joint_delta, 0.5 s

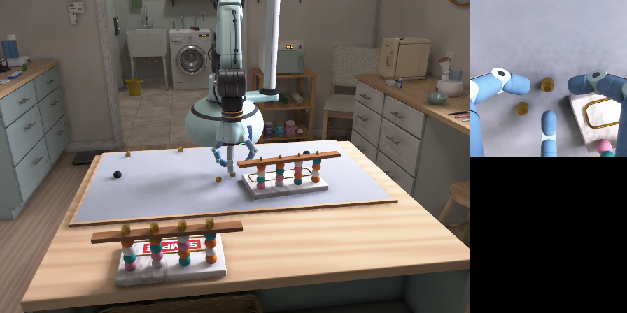R joints 15 40 92 2 43 -52, 530 -140 33, 1 0 -100, 81 59 1, 45, tips 0 -30 132, 26 16 133, -26 15 133. Torso joints 317. Base. Camera 1562 -448 516, -88 27 -38, 30 95 -1

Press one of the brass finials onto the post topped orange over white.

R499520501501478500500t500500500i500500500m500500500 B500500500
